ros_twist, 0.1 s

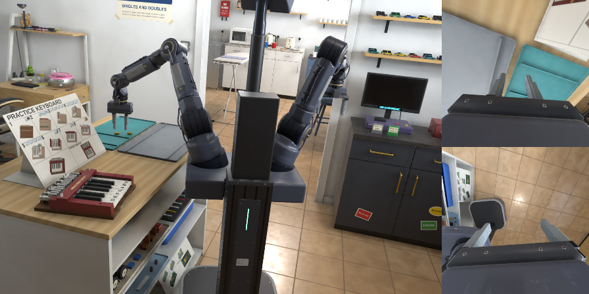R 286 -426 1108, 0 0 -100, 0 -100 0, 110. L 357 563 954, 1 1 -100, 7 100 2, 42. Base. Camera -1402 216 1544, 93 -8 -35, -5 -100 8

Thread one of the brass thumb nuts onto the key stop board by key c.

right_twist: {linear: {x: 0.000, y: 0.000, z: 0.000}, angular: {x: 0.00, y: 0.00, z: 0.00}}
right_gripper: {position: 0.110}
left_twist: {linear: {x: 0.264, y: -0.025, z: 0.007}, angular: {x: -0.08, y: 0.06, z: 0.09}}
left_gripper: {position: 0.039}
cmd_vel: {linear: {x: 0.000, y: 0.000}, angular: {z: 0.00}}
